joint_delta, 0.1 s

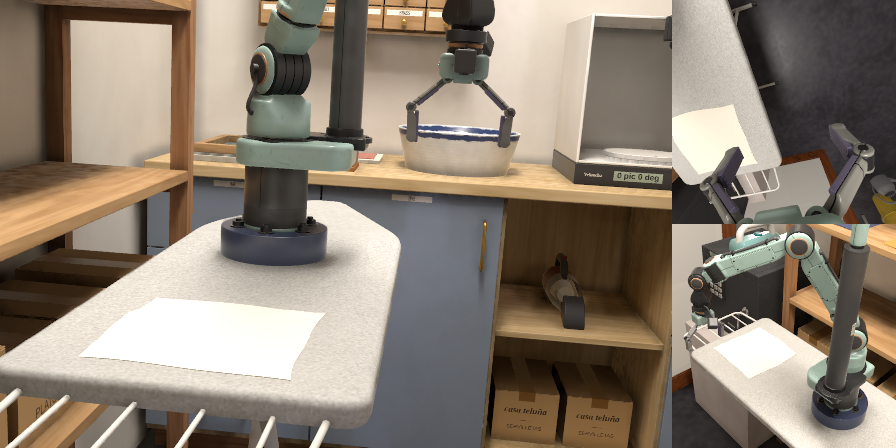R joints -43 26 -2 96 -1 58 43, 297 267 1100, 0 0 -100, 0 100 0, 92. Camera 1222 235 1179, -98 -11 -19, -12 99 5

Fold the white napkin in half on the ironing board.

R507490484545490465452460
